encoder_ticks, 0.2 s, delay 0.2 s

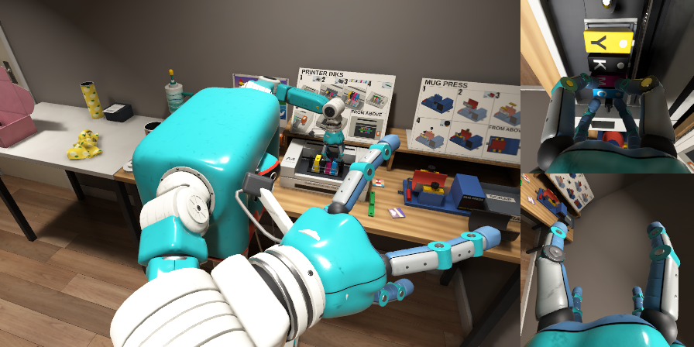R joints 33 65 43 107 -65 85 -122, 359 -400 1455, 61 79 -10, 74 -53 41, 126, tips 0 -73 123, 72 0 123, 0 72 123, -72 0 123. L joints -22 75 10 119 -107 78 152, 285 501 952, 13 -6 -99, -66 74 -13, 32, tips 0 22 120, 25 0 121, 0 -23 122, -23 0 122. Torso joints 548. Base. Camera 296 -641 1665, -23 78 -58, 96 27 -1
2424,2792,2541,3267,1314,3012,662,126,0,-73,123,72,0,123,0,72,123,-72,0,123,1799,2897,2157,3408,835,2938,3772,32,0,22,120,25,0,121,0,-23,122,-23,0,122,548,0,0,2048

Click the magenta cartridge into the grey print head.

2426,2793,2537,3266,1313,3011,663,126,0,-73,123,72,0,123,0,72,123,-72,0,123,1795,2893,2157,3406,832,2931,3770,41,0,30,124,27,0,123,0,-28,123,-27,0,123,547,0,0,2048
